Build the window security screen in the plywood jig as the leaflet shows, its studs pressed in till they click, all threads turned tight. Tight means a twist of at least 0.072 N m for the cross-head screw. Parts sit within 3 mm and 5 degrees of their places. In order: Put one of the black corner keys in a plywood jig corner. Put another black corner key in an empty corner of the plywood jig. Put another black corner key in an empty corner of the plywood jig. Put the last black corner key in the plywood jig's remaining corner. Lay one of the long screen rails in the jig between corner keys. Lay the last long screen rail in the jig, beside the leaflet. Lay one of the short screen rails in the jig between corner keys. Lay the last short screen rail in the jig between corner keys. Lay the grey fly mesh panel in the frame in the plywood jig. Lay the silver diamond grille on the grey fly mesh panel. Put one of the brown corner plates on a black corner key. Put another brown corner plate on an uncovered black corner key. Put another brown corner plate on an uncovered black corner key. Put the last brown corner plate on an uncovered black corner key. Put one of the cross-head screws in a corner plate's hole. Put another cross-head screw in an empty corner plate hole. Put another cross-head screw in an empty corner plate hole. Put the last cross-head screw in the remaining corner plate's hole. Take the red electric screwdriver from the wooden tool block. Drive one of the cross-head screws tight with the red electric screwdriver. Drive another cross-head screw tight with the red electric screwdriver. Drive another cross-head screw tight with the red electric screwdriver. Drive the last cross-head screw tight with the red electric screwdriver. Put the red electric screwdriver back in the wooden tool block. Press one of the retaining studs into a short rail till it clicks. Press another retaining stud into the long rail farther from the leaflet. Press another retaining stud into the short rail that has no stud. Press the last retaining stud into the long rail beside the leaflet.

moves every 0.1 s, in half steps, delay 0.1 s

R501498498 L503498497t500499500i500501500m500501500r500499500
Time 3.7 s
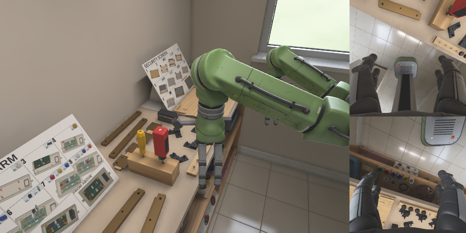C534 R600638456500600500496500400126t518426647i518574647m482574647r482426647e653595402 L520608356500600500504500600126t518574647i518426647m482426647r482574647e590561326

R488500501500502500500t500506500i500494500m500494500r500506500 L503484497500498500500t500494500i500506500m500506500r500494500
R469502506500506500500t500512500i500489500m500489500r500511500 L503462499500494500500t500488500i500512500m500512500r500488500
R448504499500514500500t500511500i500489500m500489500r500511500 L501448498500484500500t500489500i500512500m500512500r500488500
R430506480502522501500t500509499i500490499m500490499r500510499 L503446497500474500500t500491500i500511500m500511500r500489500
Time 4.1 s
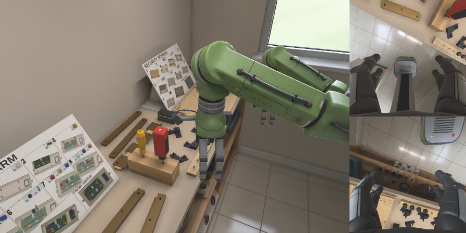C534 R593639456500600500490500400110t518437647i518563647m482563647r482437647e649594406 L520602356500600500498500600110t518563647i518437647m482437647r482563647e589556326

R422506465502528501500t500506500i500489500m500489500r500511500 L502452496500468500500t500494500i500511500m500511500r500489500
R414508457499532502500t500505500i500489500m500489500r500511500 L502460496500466500500t500495500i500511500m500511500r500489500
R409510459499532502500t500505500i500488500m500488500r500512500 L503466497500464500500t500495500i500511500m500511500r500489500
R406512464501532503500t500507500i500489500m500489500r500511500 L503472497500464500500t500493500i500511500m500511500r500489500
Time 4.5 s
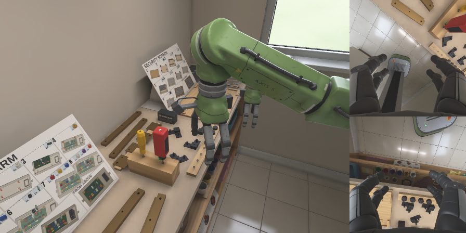C534 R575641448501600500469500405090t518444647i518551647m482551647r482449647e639592408 L520593356500600500473500596090t518556647i518450647m482450647r482550647e588551326

R410514471501530503500t500508500i500489500m500489500r500511500 L503476497500464500500t500492500i500511500m500511500r500489500
R420518473501526503500t500508500i500488500m500488500r500512500 L503478497500464500500t500491500i500512500m500512500r500488500
R441520480501520503500t500508500i500488500m500488500r500512500 L503480497500466500500t500491500i500512500m500512500r500488500
R465520486501512503500t500509500i500488500m500488500r500512500 L505484498500470500500t500491500i500512500m500512500r500488500
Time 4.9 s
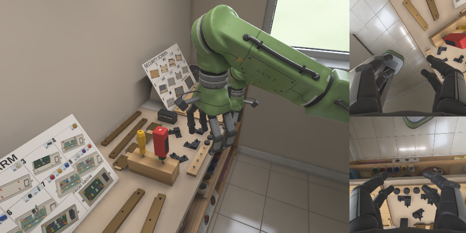C534 R556646443501600500450501414064t518455647i518535647m482535647r482465647e627590410 L520588356500600500446500584062t518544647i518465647m482465647r482535647e588549326

R484512493501506503500t500509500i500489500m500489500r500511500 L506484496500476500500t500492500i500505500m500505500r500495500
R497504497t500511500i500495500m500495500r500505500 L506484496500484500500t500490500i500506500m500506500r500494500
Rt500512500i500495500m500495500r500505500 L504490495500492500500t500488500
R503498497499500502500i500499500m500499500r500501500 L503496497t500496499i500509498m500509498r500491498
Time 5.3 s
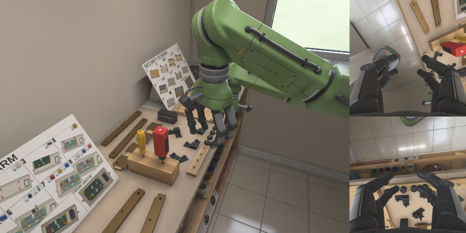C534 R555647442500600500448500414042t518469647i518527647m482527647r482473647e626590410 L520586356500600500437500578043t518531647i518472647m482472647r482528647e588548327

Rt500506499i500487497m500487497r500513497 Lt500488497i500521494m500521494r500479494
Rt500502500i500499500m500499500r500501500 Lt500497499i500502499m500502499r500498499
Rt500505499i500494499m500494499r500506499 Lt500498501i500493502m500493502r500507502
Rt500502500i500505501m500505501r500495501 Li500488503m500488503r500512503
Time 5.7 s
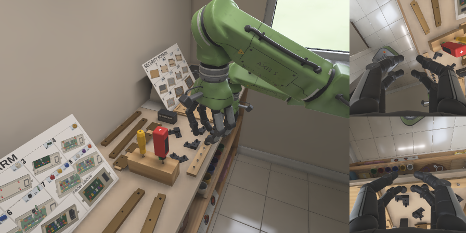C534 R555648442500600500448500414033t518473646i518522646m482522646r482478646e626590410 L520586356500600500438500578031t518526646i518479645m482479645r482521645e588548327

hold
R505496498 L507496494
L507496494
R503498497 L506498496
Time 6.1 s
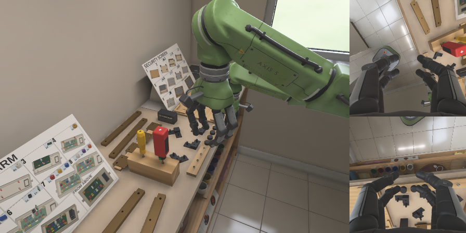C534 R556647442500600500448500414034t518475646i518525646m482525646r482475646e626591410 L520586356500600500438500578039t518527647i518473647m482473647r482527647e588548326

R502498496
hold
hold
B504498500
B513492500
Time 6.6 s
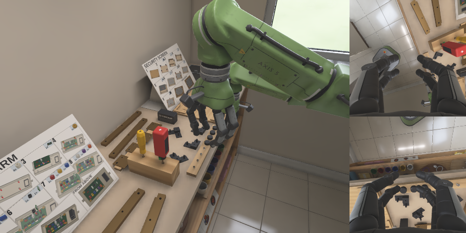C534 R555647442500600500448500414035t518475646i518525646m482525646r482475646e626591411 L520586356500600500438500578039t518527647i518473647m482473647r482527647e587548327

B524485499
B534478499
B541474499
B543472499
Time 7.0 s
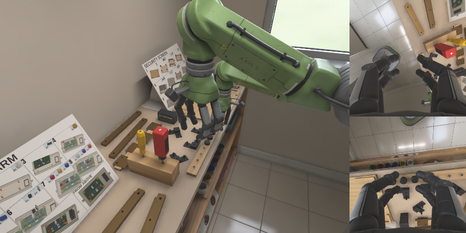C534 R542647451500600500448500414035t518475646i518525646m482525646r482475646e612590420 L507585365499600500438500578039t518527647i518473647m482473647r482527647e574548336

B542473499
B538476499
B531481499
L515492487502498501500 B520488500
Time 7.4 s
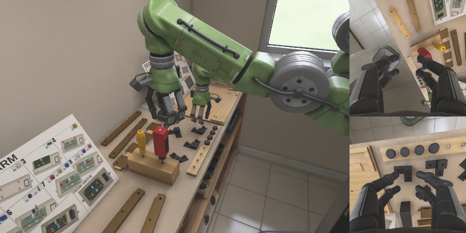C534 R526648464500600500448500415035t518475646i518525646m482525646r482475646e597591431 L490586378500600499438501579039t518527647i518473647m482473647r482527647e559548347

B509495500
hold
hold
hold
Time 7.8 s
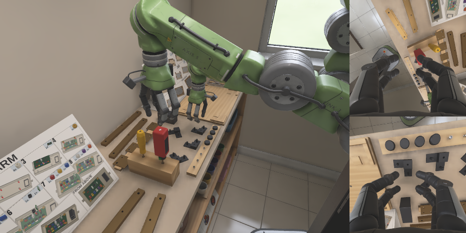C534 R525647464500600500448500415035t518475646i518525646m482525646r482475646e595591432 L489585378500600500437500578039t518527647i518473647m482473647r482527647e557548348

hold
hold
hold
hold
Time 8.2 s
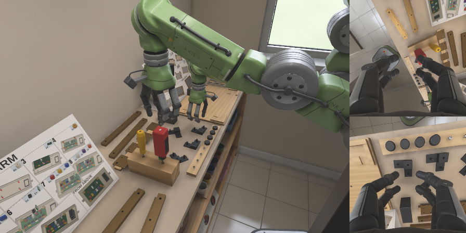C534 R524648465500600500448500415035t518475646i518525646m482525646r482475646e595590433 L488586379500600500437500578039t518527647i518473647m482473647r482527647e556548349

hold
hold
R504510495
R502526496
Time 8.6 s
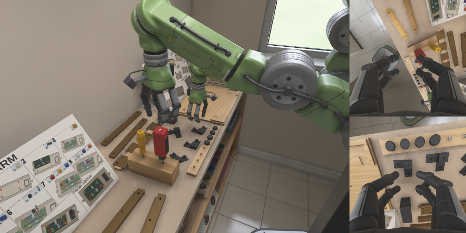C534 R525649464500600500448500415035t518475646i518525646m482525646r482475646e595591432 L489586379500600500437500578039t518527647i518473647m482473647r482527647e556548349

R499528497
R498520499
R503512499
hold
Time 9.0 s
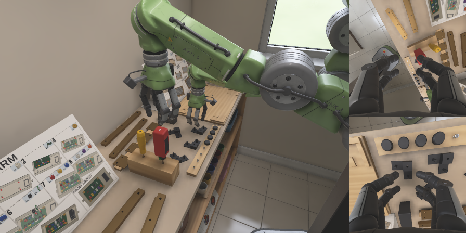C534 R524653465500600500448500415035t518475646i518525646m482525646r482475646e595593432 L489586379500600500437500578039t518527647i518473647m482473647r482527647e556548349

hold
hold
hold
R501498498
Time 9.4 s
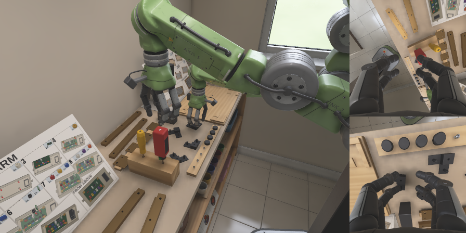C534 R524653465500600500448500415035t518475646i518525646m482525646r482475646e595593432 L489586379500600500437500578039t518527647i518473647m482473647r482527647e556548349

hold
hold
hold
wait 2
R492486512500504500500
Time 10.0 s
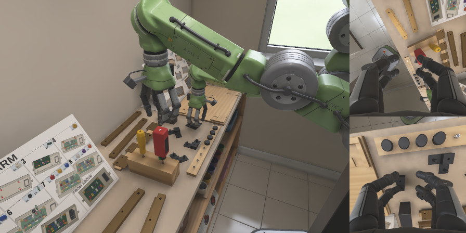C534 R524653465500600500448500415035t518475646i518525646m482525646r482475646e595593432 L489586379500600500437500578039t518527647i518473647m482473647r482527647e556548349

R482476531500508500500
R472482549500512500500
R469496554500512500500
R476510539502508501500
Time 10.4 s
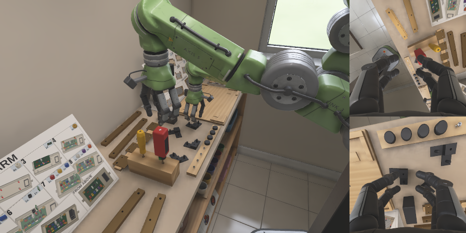C534 R519651472500600499442500418035t518475646i518525646m482525646r482475646e587589439 L489586379500600500437500578039t518527647i518473647m482473647r482527647e556548349

R489518519502504501500
R501514503501502503500
R503502497
hold
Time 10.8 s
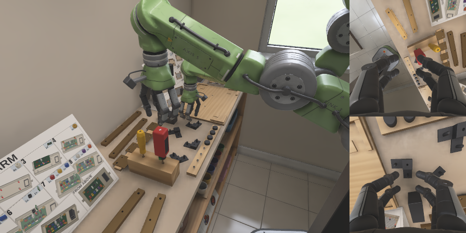C534 R517654477500600500440500420035t518475646i518525646m482525646r482475646e586589440 L489586379500600500437500578039t518527647i518473647m482473647r482527647e556548349

hold
hold
hold
hold
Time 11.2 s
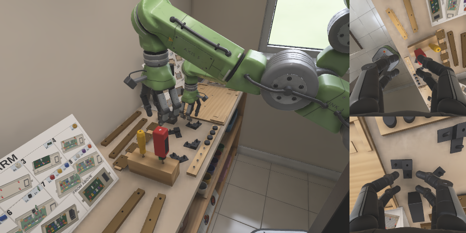C534 R517654477500600500440500420035t518475646i518525646m482525646r482475646e586589440 L489586379500600500437500578039t518527647i518473647m482473647r482527647e556548349

hold
hold
hold
hold
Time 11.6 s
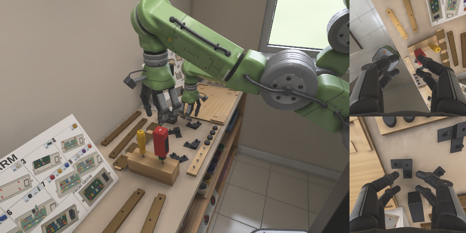C534 R517654477500600500440500420035t518475646i518525646m482525646r482475646e586589440 L489586379500600500437500578039t518527647i518473647m482473647r482527647e556548349

hold
R503518499
R503538499
R503538497
R502526496
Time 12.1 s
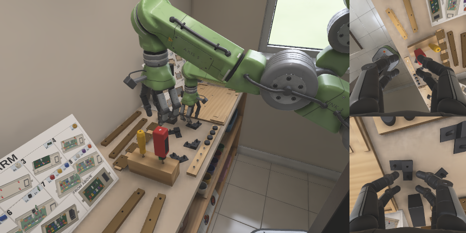C534 R517659477500600500440500420035t518475646i518525646m482525646r482475646e585592440 L489586379500600500437500578039t518527647i518473647m482473647r482527647e556548349

R502518496
R503512499
R503510499
R503506497
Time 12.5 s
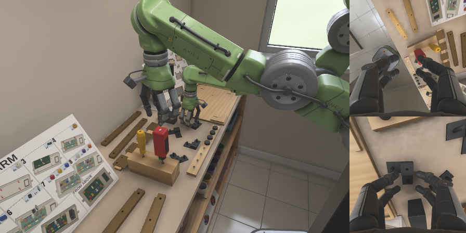C534 R517663477500600500440500420035t518475646i518525646m482525646r482475646e585593440 L489586379500600500437500578039t518527647i518473647m482473647r482527647e556548349

hold
hold
R501498498
Rt500504500i500495500m500495500r500505500
hold
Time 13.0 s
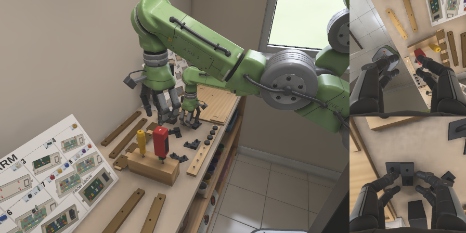C534 R517664477500600500440500420033t518475646i518525647m482525647r482475647e585593440 L489586379500600500437500578039t518527647i518473647m482473647r482527647e556548349

Rt500504500i500495500m500495500r500505500
Rt500504500i500495500m500495500r500505500
Rt500504500i500495500m500495500r500505500
Rt500499500i500500499m500495500r500505500
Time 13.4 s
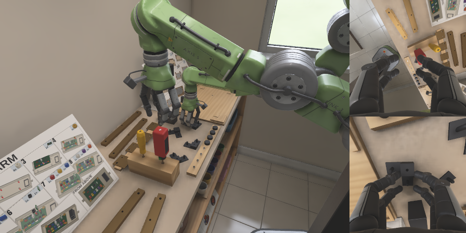C534 R517664477500600500440500420025t518479647i518520647m482518647r482482647e585593440 L489586379500600500437500578039t518527647i518473647m482473647r482527647e556548349

Rm500495500r500505500
Rm500495500r500505500
Rm500495500r500505500
Ri500501501m500495500r500505500
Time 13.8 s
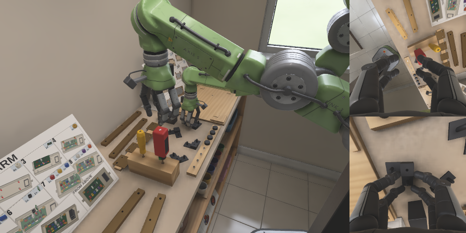C534 R517664477500600500440500420027t518478647i518521646m482513647r482487647e585593440 L489586379500600500437500578039t518527647i518473647m482473647r482527647e556548349

Rm500495500r500505500
Rm500495500r500505500
Rm500495500r500505500
Rt500504499i500494498m500495498r500505498
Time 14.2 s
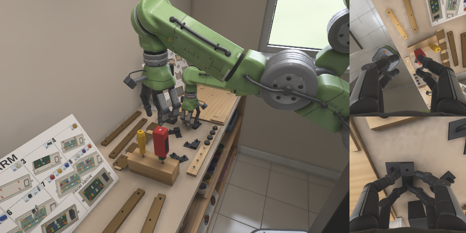C534 R517664477500600500440500420028t518478646i518522647m482507647r482493647e585593440 L489586379500600500437500578039t518527647i518473647m482473647r482527647e556548349

Rt500511497i500483495m500486493r500514493
Rt500504500i500495500m500497500r500503500
Rt500505499i500492498m500491497r500509497
Rt500512496i500483493m500482491r500518491
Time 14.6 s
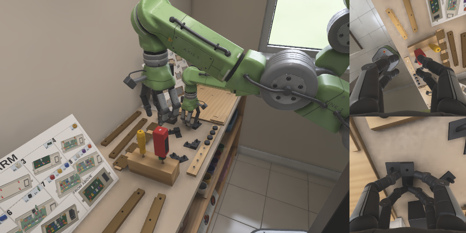C534 R517664477500600500440500420024t518479647i518520647m482506647r482494647e585593440 L489586379500600500437500578039t518527647i518473647m482473647r482527647e556548349

Rt500518492i500474488m500474484r500526484
hold
Rt500518492i500474488m500474484r500526484
Rt500518493m500474485r500526485
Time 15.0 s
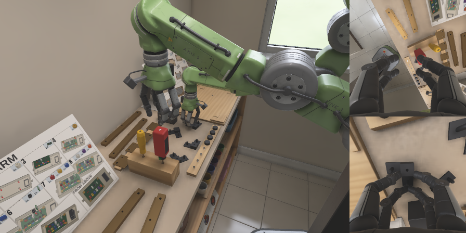C534 R517664477500600500440500420022t518481646i518519646m482505646r482495646e585593440 L489586379500600500437500578039t518527647i518473647m482473647r482527647e556548349

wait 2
R503486497
R503474497
R503462499
R507458499501498498500
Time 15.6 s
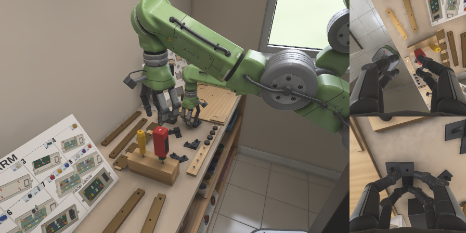C534 R517660477499600500440500420022t518481646i518519646m482505646r482495646e586592440 L489586379500600500437500578039t518527647i518473647m482473647r482527647e556548349

R528452506501496498500
R551452514500492500500
R572460521500488500500
R587472526498486499500
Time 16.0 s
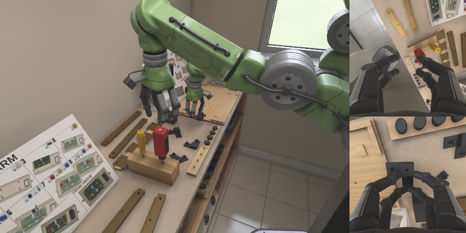C534 R526650480499600501445500417022t518481646i518519646m482505646r482495646e593591439 L489586379500600500437500578039t518527647i518473647m482473647r482527647e556548349

R595484527499486497500
R591494528499486497500
R580506523501488498500
R566514519501490498500
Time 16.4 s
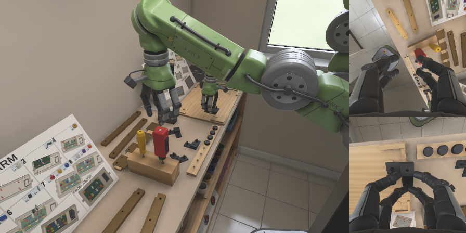C534 R545649486499600500453500412022t518481646i518519646m482505646r482495646e605593437 L489586379500600500437500578039t518527647i518473647m482473647r482527647e556547349

R541520512
R520522505499496497500
R507514499
R503504497500500500500
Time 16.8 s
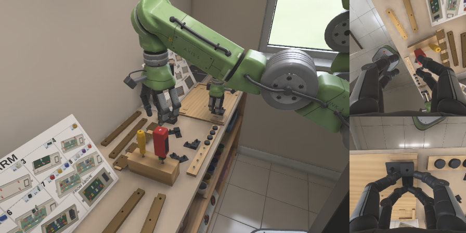C534 R550653488500600500457500410022t518481646i518519646m482505646r482495646e608596436 L489586379500600500437500578039t518527647i518473647m482473647r482527647e556548349

hold
hold
hold
hold
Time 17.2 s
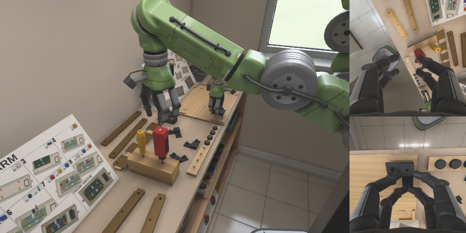C534 R550653488500600500456500410022t518481646i518519646m482505646r482495646e608596436 L489586379500600500437500578039t518527647i518473647m482473647r482527647e556548349

hold
hold
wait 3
R501516503
R500532504
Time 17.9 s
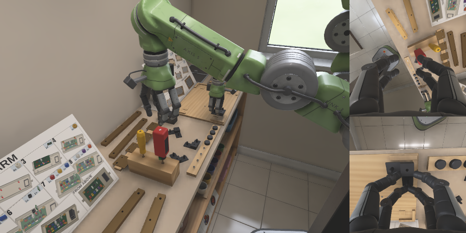C534 R550655488500600500456500410022t518481646i518519646m482505646r482495646e608596436 L489586379500600500437500578039t518527647i518473647m482473647r482527647e556548349

R499530502
R500520500
hold
R503500497
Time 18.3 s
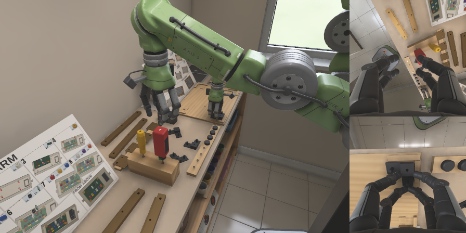C534 R550660489500600500456500410022t518481646i518519646m482505646r482495646e607598437 L489586379500600500437500578039t518527647i518473647m482473647r482527647e556548349

R502498495
R503498493
R503498493
R503498493
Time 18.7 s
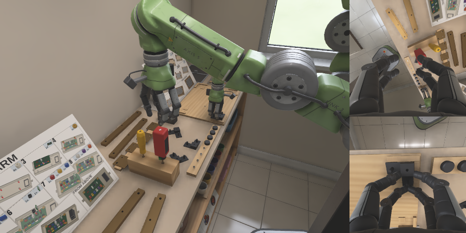C534 R550660488500600500456500410022t518481646i518519646m482505646r482495646e608598436 L489586379500600500437500578039t518527647i518473647m482473647r482527647e556548349

R502500495
R503502497
R503504497
R503504499
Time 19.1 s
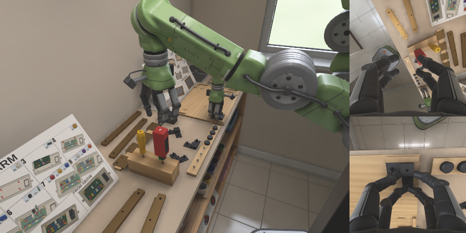C534 R550661487500600500456500410022t518481646i518519646m482505646r482495646e608599436 L489586379500600500437500578039t518527647i518473647m482473647r482527647e556548349

hold
R503502499
R503500499
hold
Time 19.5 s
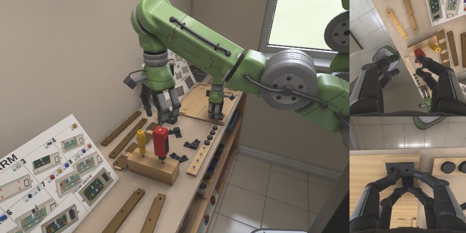C534 R550661488500600500456500410022t518481646i518519646m482505646r482495646e608599436 L489586379500600500437500578039t518527647i518473647m482473647r482527647e556548349

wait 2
Rt500514494i500480492m500480489r500520489
Rt500505498i500493498m500493497r500507497
Rt500499500i500501500m500501500r500499500
Rt500499500i500501500m500501500r500499500
Rt500498500i500502500m500501500r500499500
Rt500498500i500502500m500502500r500498500
Rt500494500i500506500m500507499r500493499
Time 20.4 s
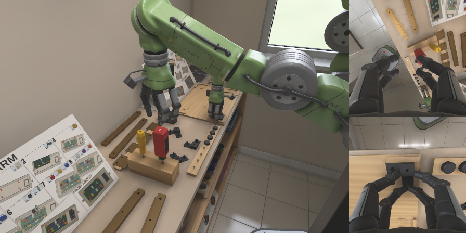C534 R550661488500600500456500410027t518478646i518521646m482508647r482492647e608599436 L489586379500600500437500578039t518527647i518473647m482473647r482527647e556548349

Rt500494500i500509500m500513499r500487499
Rt500497500i500509501m500515500r500485500
Ri500508501
Ri500506501
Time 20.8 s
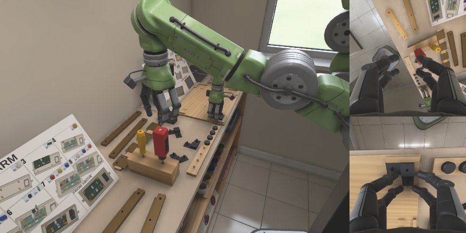C534 R550661488500600500456500410041t518473646i518530647m482521646r482477646e608599436 L489586379500600500437500578039t518527647i518473647m482473647r482527647e556548349

Ri500500501
Rt500500501i500496500m500503501
Ri500493500m500504501
hold
